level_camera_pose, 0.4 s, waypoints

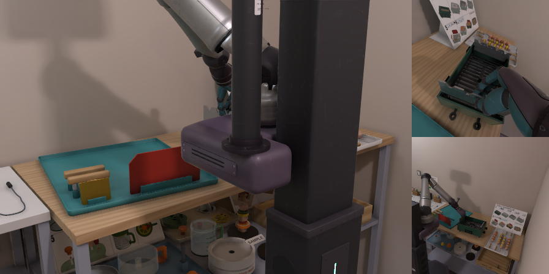R 55 334 1391, -24 94 24, 78 4 63, 0, tips 15 37 124, 23 51 125, 6 52 125, -10 43 56, -22 42 51. Base. Camera 520, 0 29 96, 100 1 0
R514584598476594524578504563000t500500500i500500500m500500500r500500500l500500500 B500500500

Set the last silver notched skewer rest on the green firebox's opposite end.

R514584598476594525578502563000t502510497i499494498m500495497r500499500l501500500
